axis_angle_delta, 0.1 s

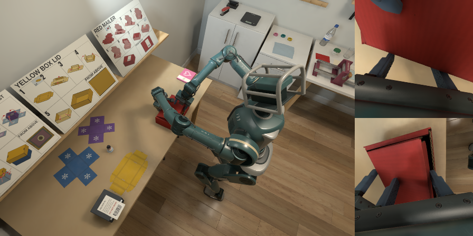R 482 -16 902, 23 0 -97, -97 -2 -23, 66. L 601 15 857, -1 -31 -95, -2 95 -31, 80. Base. Camera 172 724 1957, 22 -51 -83, -88 -48 6

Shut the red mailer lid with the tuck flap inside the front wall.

right position: 0.1 0.0 -0.2; rotation: -0.33 0.94 -0.05 0.5; gripper: 9.0
left position: -0.1 0.0 -0.1; rotation: -0.01 0.91 -0.41 0.2; gripper: 8.0
